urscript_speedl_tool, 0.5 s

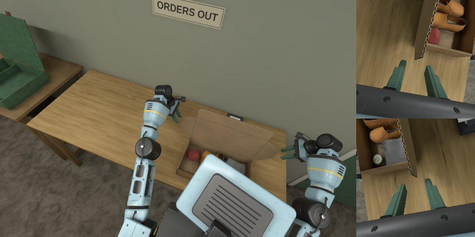R 616 811 405, -43 89 16, 36 0 93, 36. L 50 820 625, 42 89 -17, -35 -1 -94, 36. Base. Camera 1071, 5 79 61, 100 -6 0

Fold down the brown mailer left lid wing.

speedl(in_tool([0.051, 0.001, 0.026, 0.01, -0.11, 0.00]), a=5) # right
rq_move(213) # right
speedl(in_tool([0.056, 0.001, 0.022, 0.00, -0.10, 0.00]), a=5) # left
rq_move(212) # left
set_base([0.000, 0.000, 0.000])
